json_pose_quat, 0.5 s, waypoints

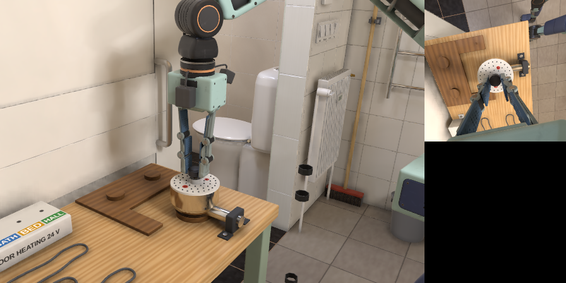R 425 338 113, 0 0 -100, -96 -27 0, 27. Camera -114 857 454, 64 -67 -36, -71 -70 4
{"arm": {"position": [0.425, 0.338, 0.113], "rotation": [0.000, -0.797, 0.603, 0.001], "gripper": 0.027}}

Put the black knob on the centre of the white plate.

{"arm": {"position": [0.428, 0.335, 0.112], "rotation": [0.001, -0.356, 0.934, -0.002], "gripper": 0.000}}
